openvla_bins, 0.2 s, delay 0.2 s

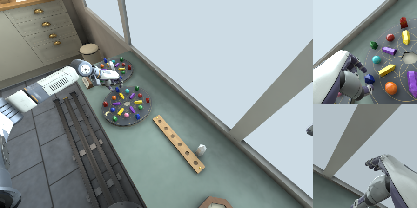R 339 19 281, 1 61 79, 81 -47 35, 96, tips 15 -12 123, 21 106 124, 4 106 125, -13 107 122, -28 104 102. L -230 -93 809, 6 58 82, -80 51 -30, 20, tips 15 -23 124, 15 -71 125, 7 -44 69, -10 -41 61, -22 -40 55. Camera 632, -1 -61 -79

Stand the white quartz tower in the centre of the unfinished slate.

128 128 128 128 128 128 255 128 128 128 128 128 128 128 128 128 128 128 128 128 128 128 151 133 104 128 130 131 91 128 128 128 128 128 128 128 128 128 128 128 129 128 128 128
